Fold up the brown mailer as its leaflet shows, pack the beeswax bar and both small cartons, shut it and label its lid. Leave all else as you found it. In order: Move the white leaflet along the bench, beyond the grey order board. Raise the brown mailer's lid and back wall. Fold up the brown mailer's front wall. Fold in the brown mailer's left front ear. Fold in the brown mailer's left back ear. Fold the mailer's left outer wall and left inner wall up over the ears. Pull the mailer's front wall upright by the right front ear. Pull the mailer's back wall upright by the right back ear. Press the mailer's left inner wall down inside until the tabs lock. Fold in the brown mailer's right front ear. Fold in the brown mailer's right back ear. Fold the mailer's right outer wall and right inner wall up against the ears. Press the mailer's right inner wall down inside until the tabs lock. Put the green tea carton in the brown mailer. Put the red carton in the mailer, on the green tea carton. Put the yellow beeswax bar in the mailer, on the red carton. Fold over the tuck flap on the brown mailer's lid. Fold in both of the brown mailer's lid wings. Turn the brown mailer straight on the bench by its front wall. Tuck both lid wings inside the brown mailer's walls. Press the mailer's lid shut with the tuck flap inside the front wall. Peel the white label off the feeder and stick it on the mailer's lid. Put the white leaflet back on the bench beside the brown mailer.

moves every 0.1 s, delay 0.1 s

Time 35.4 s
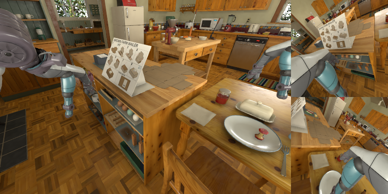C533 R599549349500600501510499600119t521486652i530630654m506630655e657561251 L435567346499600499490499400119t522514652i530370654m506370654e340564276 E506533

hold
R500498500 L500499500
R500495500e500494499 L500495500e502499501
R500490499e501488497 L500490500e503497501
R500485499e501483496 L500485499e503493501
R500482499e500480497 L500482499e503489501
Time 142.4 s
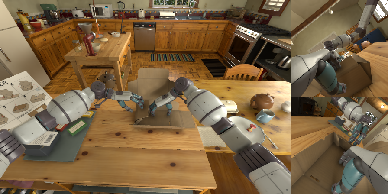C541 R521657391499600501400499499080t522508653i530608654m506609654e596618297 L480645387555583499417555503058t522481653i530403655m506403654e368606301 E509541

L498507505t501484498i500510499m500506499
L499506505t501478496i500514498m500509498
Rm500500502 Lt501483497i500513498m500508499
Rt501506501 Lt499511502i500498501m500499501
hold
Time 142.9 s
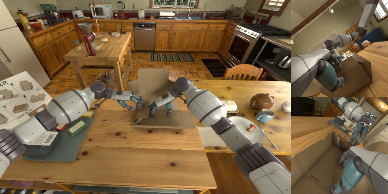C541 R521657391499600501400499498080t521508653i530608654m506609654e596618297 L479645388555584499416555502029t523460650i530411653m506411653e367606301 E509541

Li500494501
Lm500498501
Lm500498501
R503521499t501504500i500496500m500498500 Li500501500
R504516499t500506500i500493500m500494500
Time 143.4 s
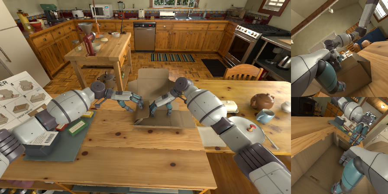C541 R521657391499600501400499498080t521507654i530608654m506608654e596618297 L479645388554584499416554502051t521478653i530405655m506407654e367606301 E509541

R506507499498502502500t500508500i500490500m500490500
R510492497498509502500t500512500i500489500m501488500 Lm500498501
R513476495498515502500t501511500i500489500m501489500
R513464494498518502500t501510500i500489500m500491500
R513466492497518503500t500509500i500496500m500490500
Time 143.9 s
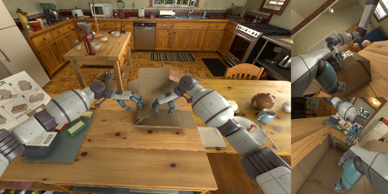C541 R524652388499600499401499510057t521518653i530594654m506597654e600618291 L479645387554584499416554501052t521478653i530406655m506404655e367605299 E509541

R512477491495518503500t500509500i500496500m500495500 Lm499501501
R513485491494517504500t500503500i500497500m500495500 Lm500502500
R513490490493517505500t500504500
R513492489492517506500t501506499i500497500
R513495488492517506500t500500499i500501500 Lm500504500
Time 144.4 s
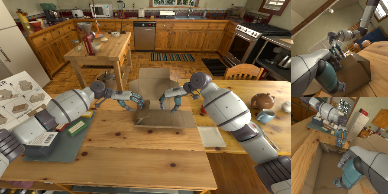C541 R531638383490599492411495544037t521528653i530586654m506586654e609619285 L479645388554584499416554502052t521478653i530406655m506404655e367605300 E509541

R513496488492516506500t500501500i500501500
R513496488492516506500i500500501
R513495489492516506500i500499500 Lm500504499
R513496488492516506500i500499500 Lm500505499
R514495488492516506500
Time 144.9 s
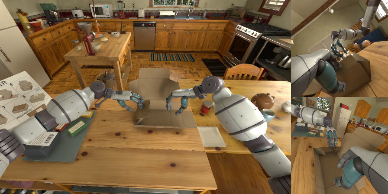C541 R537634376476595483429494570035t521530653i530586655m506586654e616622275 L479645388554584499416554502052t521478653i530406655m506405655e367606300 E509541

R513496488492516506500 Lm500505499
R514496488492516507500
R514498488493516508500 Lm500505499
R516500488494515508500
R517503487495515509500 Li500501500
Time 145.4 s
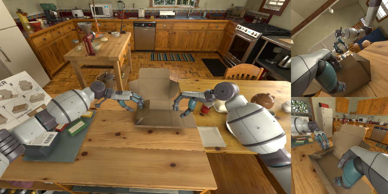C541 R543631370460590480450497587035t521530653i530585654m506586654e622625262 L479645388554584499416555501051t521478653i530406655m506407654e367606300 E509541

R518506488496515510500
R518509488497514512500
R520511488498513513500 Lm500502500
R520513488499513513500
R520514488500514513500 Li500502499
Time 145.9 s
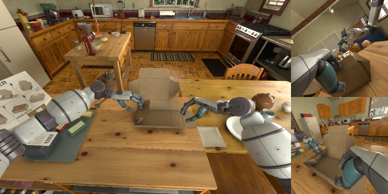C541 R553633364437577489478495597035t521530653i530585654m506586654e626630243 L479645388555584499416555501051t521478653i530406655m506407654e367606300 E509541

R519515488500514514500
R517517488501512513500
R511523490503509510500 Lm500501501
R505525493505506506500 Li500499501m501501501
R501517497503503503500
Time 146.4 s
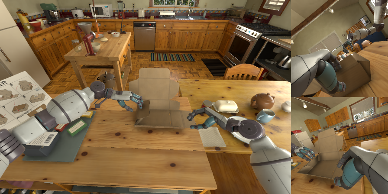C541 R560641359421562506500490599035t521531653i530585654m506586654e623638221 L479645388554584499416554501050t521478653i530408654m505407654e367606300 E509541

R499506500501501501500
R500502501
R500502500
R497501499
R486502498501501499500 Lm500502500
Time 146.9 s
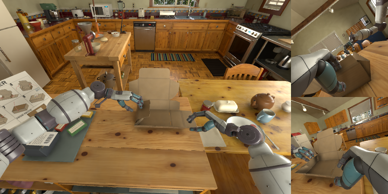C541 R560644358421560509501488599035t521530653i530585654m506586654e620640217 L479645388554584499416554501051t521478653i530407655m506406655e367606300 E509541

R477505497502502498500
R475511499
R478515502
R479518503
R481516503
